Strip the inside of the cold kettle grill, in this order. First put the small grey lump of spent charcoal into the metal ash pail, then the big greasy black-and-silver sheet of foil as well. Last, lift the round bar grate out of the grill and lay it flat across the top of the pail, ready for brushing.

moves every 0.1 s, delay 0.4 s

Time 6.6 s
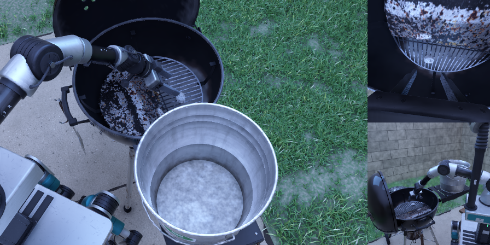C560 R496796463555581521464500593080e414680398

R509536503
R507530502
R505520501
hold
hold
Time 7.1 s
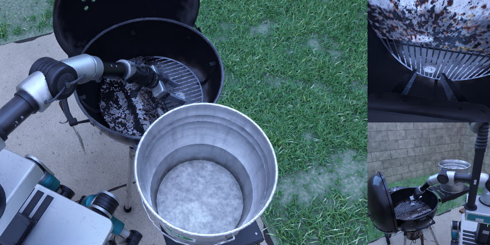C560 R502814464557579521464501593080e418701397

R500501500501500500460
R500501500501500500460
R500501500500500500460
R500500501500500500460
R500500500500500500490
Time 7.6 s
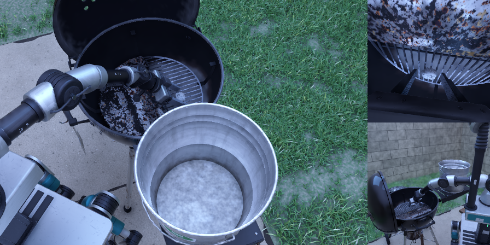C560 R503819465557579522464500593080e419708396

R500500500500500500490
R500500500500500500490
hold
hold
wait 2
R498488499
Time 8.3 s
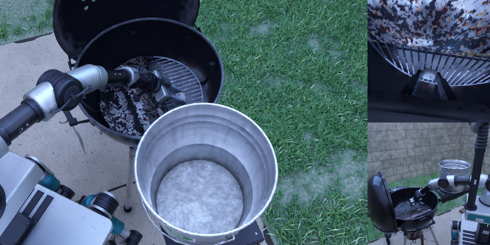C560 R503819465557579522464500593050e419708396

R497474499
R495455498499500501500
R494443495499500502500
R493436492499500503500
R493433488499500504500
R493433484500501504500
R495433480500501505500
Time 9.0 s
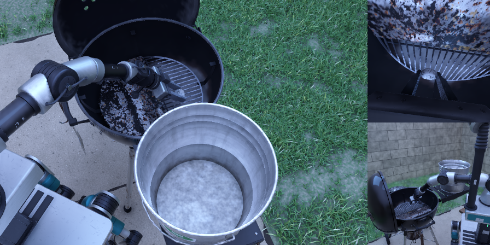C560 R502807464557579522464500593050e417694398

R495435477501501505500
R496436474501501505500
R496437472501501505500
R496436471501502505500e507444456
R497436471501502505500
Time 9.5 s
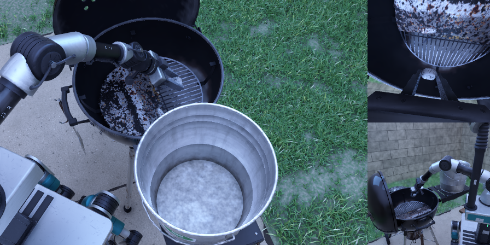C560 R500783459553582522465498593050e417670394

R496436471501501505500
R496436471501501505500
R496436471502501505500
R497436471502501506500
R497436471501501506500
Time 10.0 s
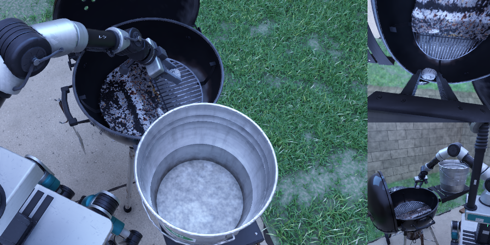C560 R498756447548584523467493594050e419645378

R497437470501501505500
R497438469501501505500
R499440465501501505500
R501442461501502505500
R503447455500502504500
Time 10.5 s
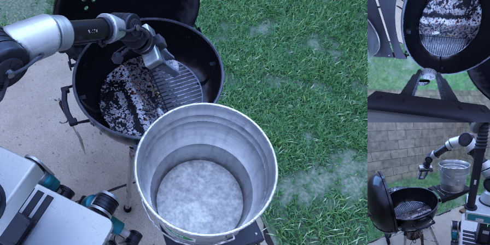C560 R496727434542587525469489594050e417626355

R504451451499503504500
R506457446498503503500
R508462442498503503500
R511469438497503502500
R513476435497503502500
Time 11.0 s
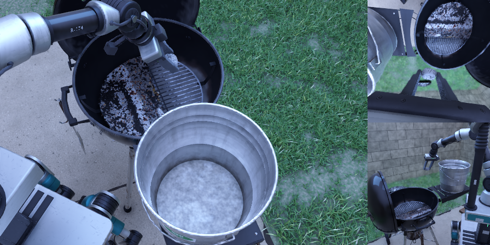C560 R496704417538589524472486595050e410616340

R514483433496504501500
R515488432496504501500
R515492431495504500500
R516494430495504500500
R516495430495504500500
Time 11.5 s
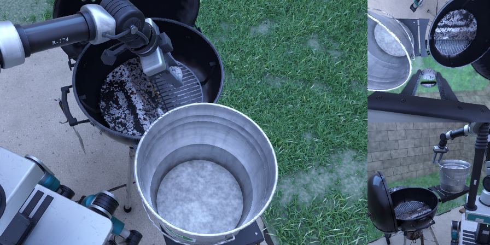C560 R501692392536591520477488597050e403611330

R517495430495504500500
R517496431495504500500
R516496433495504500500
R513496442496504500500
R511497453497503500500
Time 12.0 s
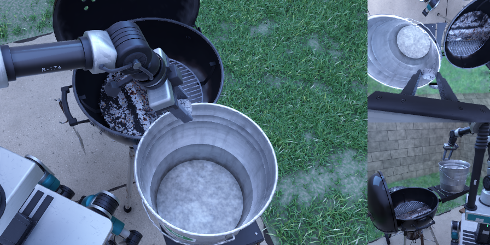C560 R507689363537592512482495598050e399610324

R507498471498502500500
hold
hold
hold
hold
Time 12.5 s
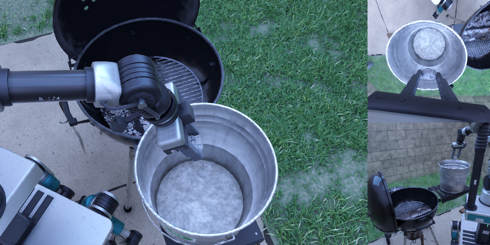C560 R512687341537593506486499599050e400610320

R503512501
R507525501
R513543502500500501500
R516554502
R518561502500500502500
R519564502
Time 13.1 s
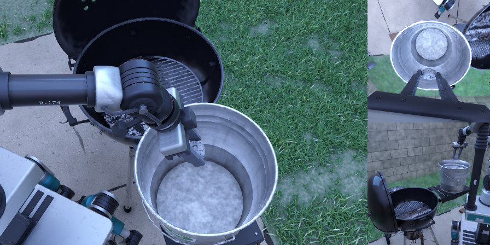C560 R513689340537593505487500599050e402611320

R518565502500501501500
R515566502499501501500
R511567502
R507567502
R504567500500500500500
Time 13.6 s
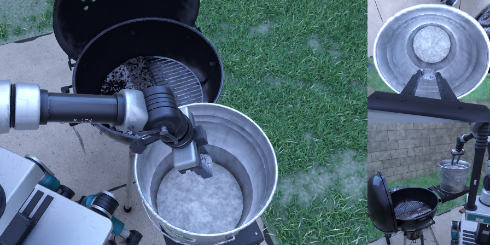C560 R520712340535594505487500599050e415617319

R501567500
R499568499
R498567500
R497564500500500500500
R497559500500500501500
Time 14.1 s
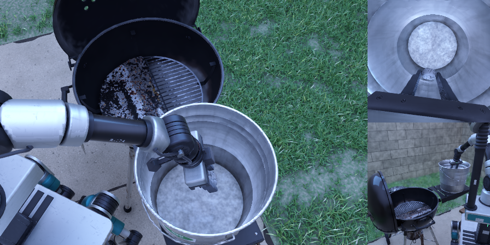C560 R524739341534594504488500599050e428627321

R498549499500500502500
R499538500500500503522
R500522500
R499511499
hold
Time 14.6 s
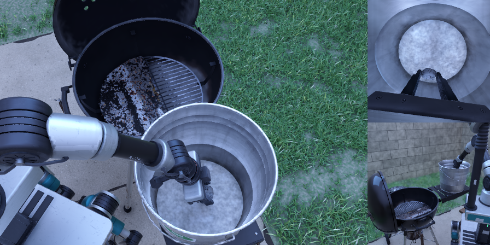C560 R523766341533594504488500599050e439638324

hold
R500500500
hold
hold
R501486500
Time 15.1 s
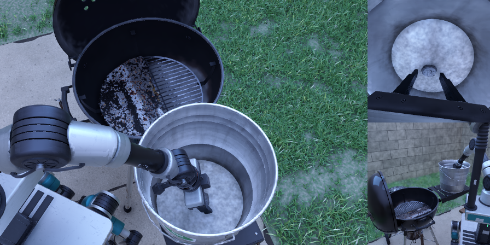C560 R523774341531595504488500599072e442642324

R501472500
R502453500
R502442501500500499500
R502434501
R502430501500499499500
R502430500500499499500
R501430501e471475492
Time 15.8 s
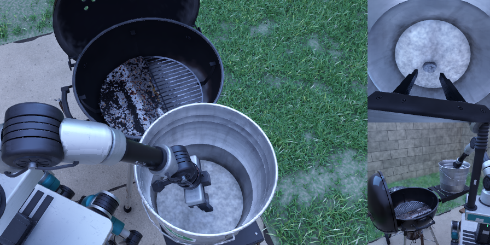C560 R523764341531595504488500599072e437635322

R498430500500500499500e470476493
R494430500500500499500
R490431499500500498500
R486432500
R482433502
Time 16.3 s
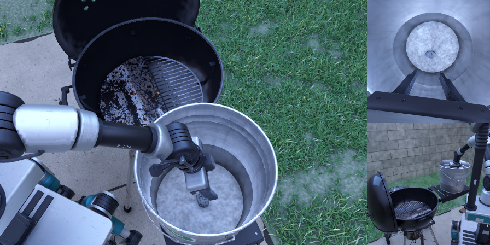C560 R524736341533594504487500599072e425624320

R480435508500499499500
R477441520500497500500
R475450534500495501500
R475464548500493502500
R476477558500492503500
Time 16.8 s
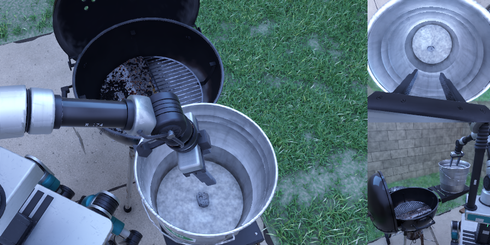C560 R520710341535593504487501599072e413616319

R478489565500491504500
R480498568500490504500
R481502569500490504500
R480504569500490504500
R480505568500490504500
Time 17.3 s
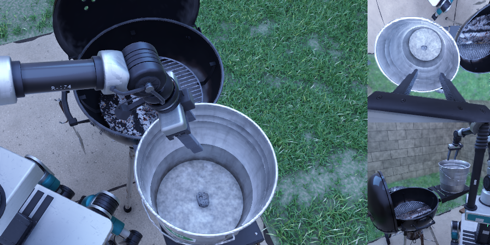C560 R509690358534594507479500598072e403611324

R479508567500490504500
R478513566500490504500
R476517565500490504500
R475524563499490504500
R474529559499490504508
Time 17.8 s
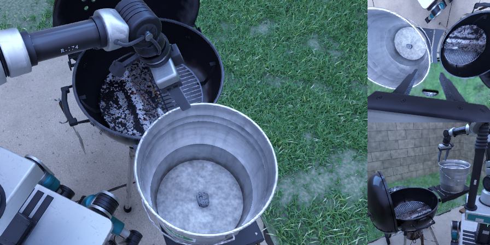C560 R501690386527596511465499594072e409615332

R473535555498490504500
R472539551498491504500
R472545546498491503500
R472549542498491503500
R472553536498492503500
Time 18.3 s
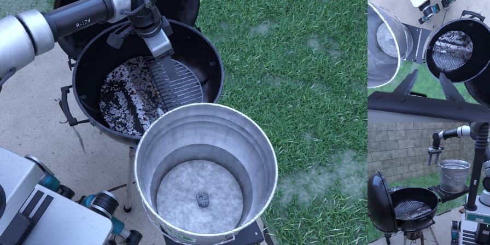C560 R491699412519597513452498588080e416621343

R472556532497492503500
R472558529497493503500
R472559527497492503500
R472559526497493503500
R472560525497493503500
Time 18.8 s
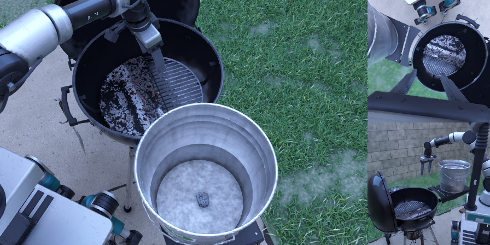C560 R481716429513598511443498582080e420627352

R473560525497493503500
R473560524497493503500
R473559524497493503500
R472559524497493503500e506540531
R473560525497493503500e503543531
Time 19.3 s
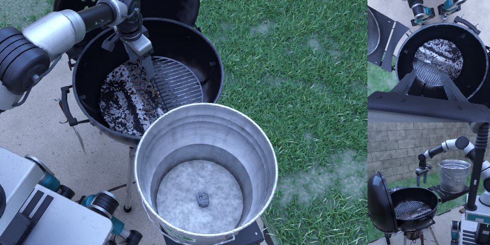C560 R468743442507599507434500575080e425640366

R474561524497493502500e502546531
R476563522498494502500
R478564519498495501500
R482565515499496501500
R485564513499497501500
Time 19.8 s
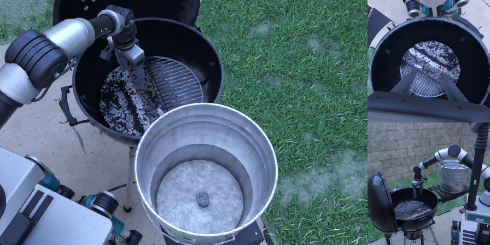C560 R458765451503600503427500569080e427653377

R490557509
R493546507
R497529503
hold
hold
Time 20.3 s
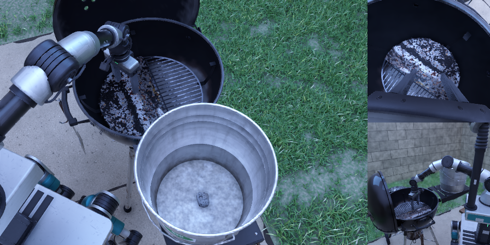C560 R449794459500600500422500563080e426678390

R500500501
hold
hold
R500510500
R500521501
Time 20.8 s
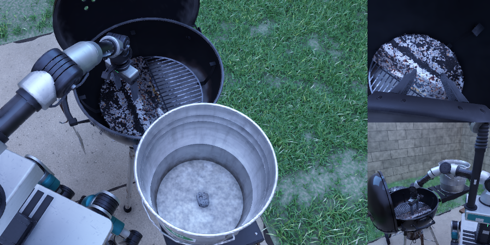C560 R448804460500600500422500563080e425683391

R500533501
R500538501
R501534500
R501528500
R501520500
R500516500
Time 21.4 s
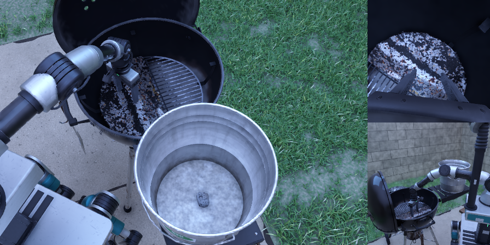C560 R448811460499600500422500563080e425688392

R500510500
hold
hold
R500502500
hold
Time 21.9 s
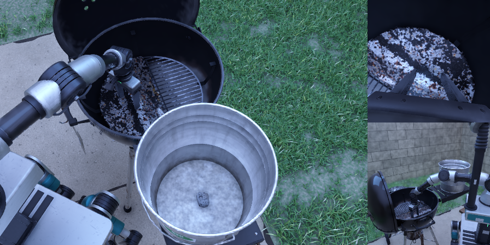C560 R448822460500600500422500563080e423699394

hold
R500502500500500500490
R500503500500500500490
R500503500500501500490
R500503499500501500490
R500503499500501500490
R498503500500501500490
R498503500500501500490
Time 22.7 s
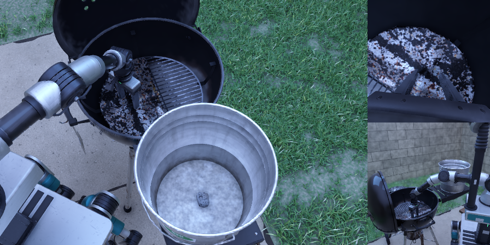C560 R448822461500600500422500563070e423700394

R498503500500501500490
R499503499500501500490
R499503499500501501490
R499503499500501501490
R500503499500501500490
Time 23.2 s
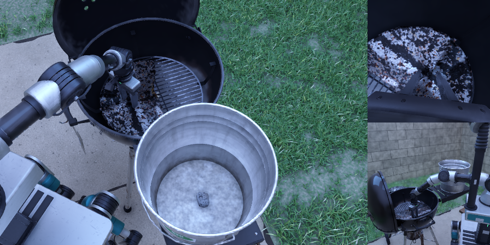C560 R448822461501600500423501564042e423699394

R500503499500501500490
R500503499500501500490
R499503499500501500490
R498504500500501500493
R498504500500500500493
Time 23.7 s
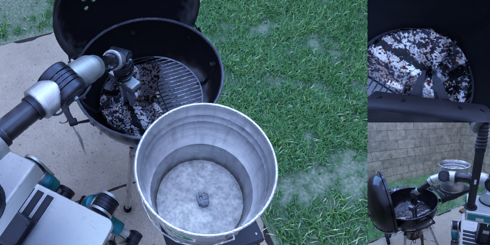C560 R448822461500600500424500565022e423699394

hold
R500504498499501501500
hold
R500499498
R500494498
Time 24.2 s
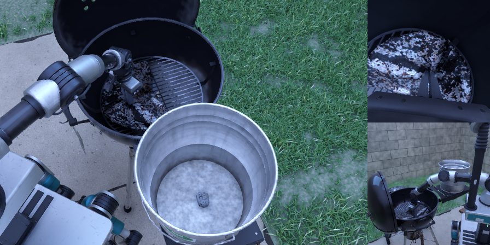C560 R448822461501600501425500566004e423699394

R500486498
R500477499
R500463500500500500495
R500451500
R501440500
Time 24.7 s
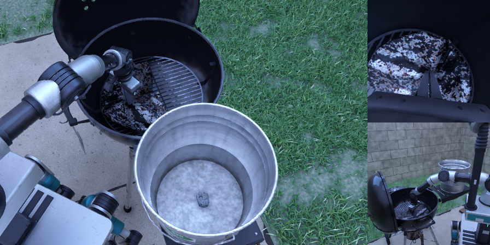C560 R448821461500600500425500567003e423698394

R501434498500500500500
R503432497500499499500e503448484
R503431496501499499500
R504432496
R505431495501499500500
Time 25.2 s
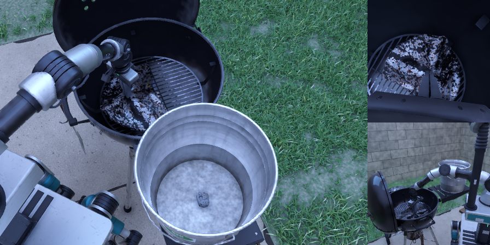C560 R448803461500600500425500567002e424680391

R506432494501499500500
R508432493501498499500
R509432493502498499500
R509432492502498498500
R510433492502498498500
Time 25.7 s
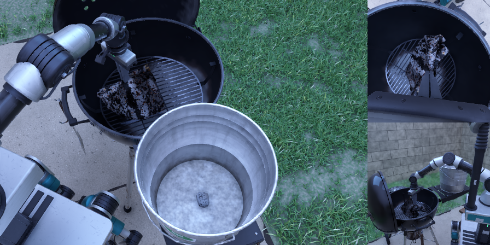C560 R450775459502600502425500566002e424659383

R509436492502498498500
R508446493502499499500
R506457494502499499500
R504474497
R502488498
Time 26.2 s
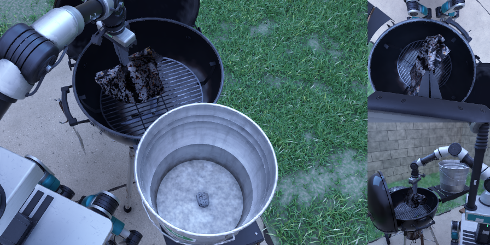C560 R453747456504600505423500563002e422643374

hold
hold
hold
hold
hold
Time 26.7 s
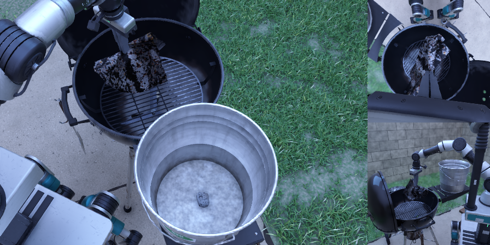C560 R455733454505600508422499563002e420638370

R505488496501502500500
R510474492502503499500
R516456487504506498500
R519446484505507497500
R522440482505509496500
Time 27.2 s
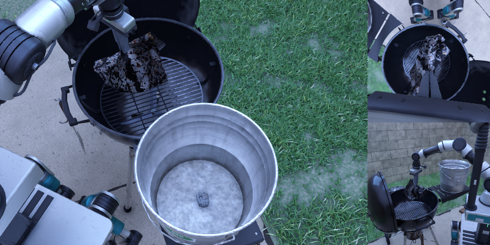C560 R455733454505600508422499563002e420638370

R523438481506509496500
R523437481506509496500
R523437481506509497500
R523437481505509497500
R523437481505509497500
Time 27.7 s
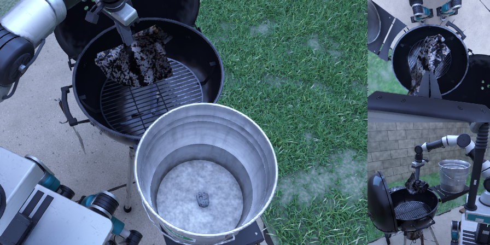C560 R462714448510599513428498569002e416628360

R524438478505509496500
R525439475505510496500
R526443469505510497500
R526448463504511497500
R527455456503510498500
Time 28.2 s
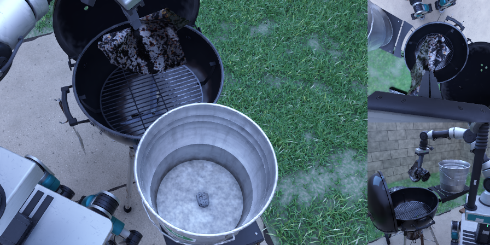C560 R471690441516597519436496577002e413623353

R526462450502511498500
R526471444501510499500
R525479439500510500500
R524488435499510501500
R523495433498510501500
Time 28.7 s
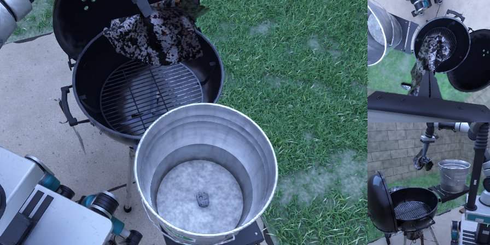C560 R481667428524595522448493585002e409618346

R521501432497509502500
R520503432497509502500
R520505432496508502500
R520505432496508502500
R520505432496509502500
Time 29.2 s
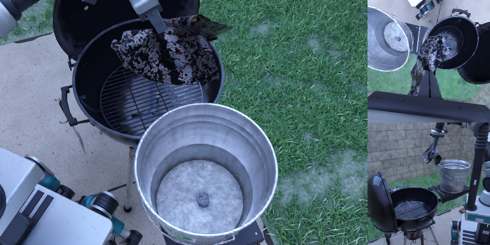C560 R493658400527594519462493592002e405613334

R521505432497509502500
R520505432497509502500
R520506433497508502500
R520513436497508501500
R519522442497507501500
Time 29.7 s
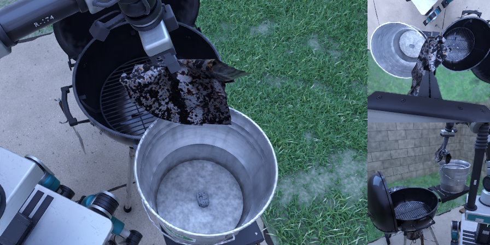C560 R500660375526596512472496596002e405612329

R517535455498506500500
R514545469498504499500e502500488
R511553484
R509555493500501498500
R508557498500501498500
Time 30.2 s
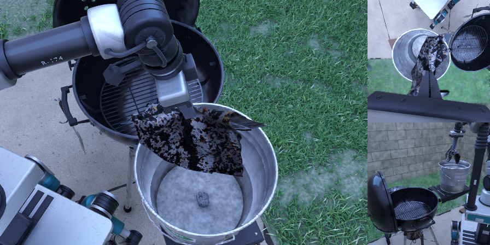C560 R509665346524597505484499599002e408613322

R508557501501500497500
R509557501500500497500
R511556502500500497500
R512556502500500497500
R513556502500500497500
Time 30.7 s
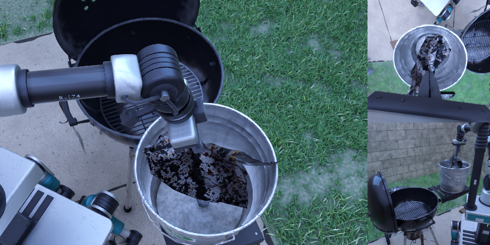C560 R513685340526596503487500599002e408613319

R512556501501500497500
R511555501
R509555501
R506555501
R503555501500500501500
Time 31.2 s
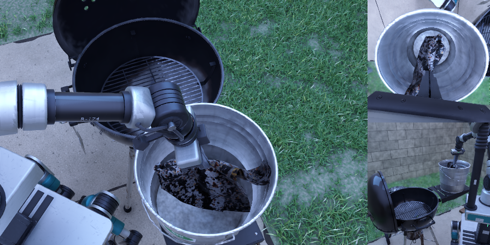C560 R518711340530595503487501599002e416617319

R500553500499500502500
R499552500499500503500
R497551499499500504500
R497546498
R497539500500500503540
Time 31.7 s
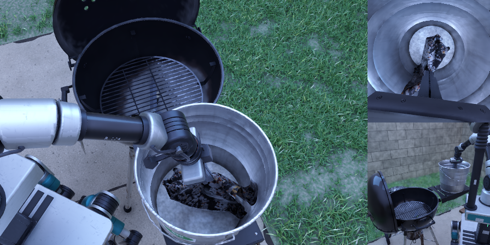C560 R521734340531595504487500599002e426624319

R498525500500500502540
R499513500500500501540
R500504499500501500526
hold
hold
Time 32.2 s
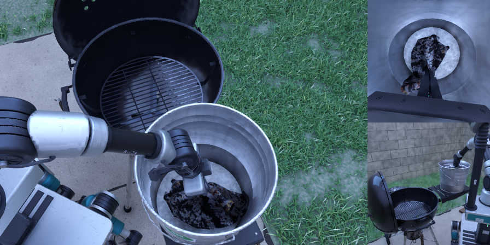C560 R520752340527596503487500599012e433631320

hold
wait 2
R501487501500499499500
R502472501500499498500
R503452501500499496500
R503440500501500495500
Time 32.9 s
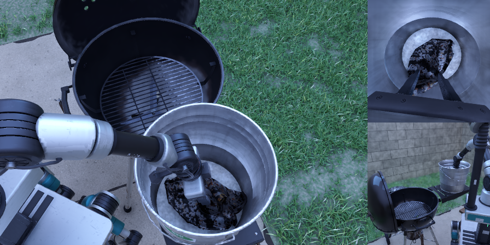C560 R520755340526597503488500599060e434632321

R502432501501500495500
R499429501501500496500
R496428500501500496500
R492428499
R488429501500500498500
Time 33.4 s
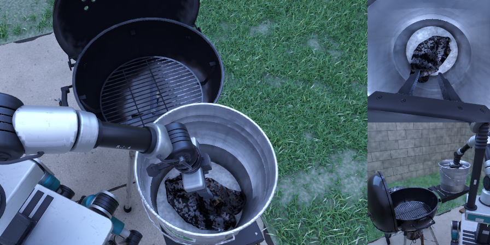C560 R521737340531595504487500599060e425624319

R485431505500500499500
R481436516501499499500
R478443529501498500500
R477457544501497502500
R477470556501497503500
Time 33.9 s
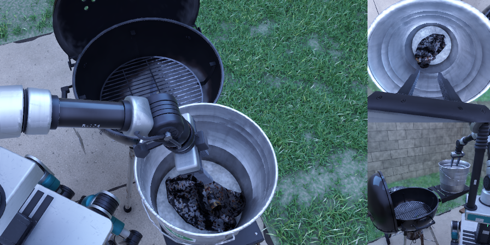C560 R518707341535594504487500599060e411615319

R478485565502497504500
R478495569502497505500
R479501570502496505500
R480503570502496505500
R480505570502496504500
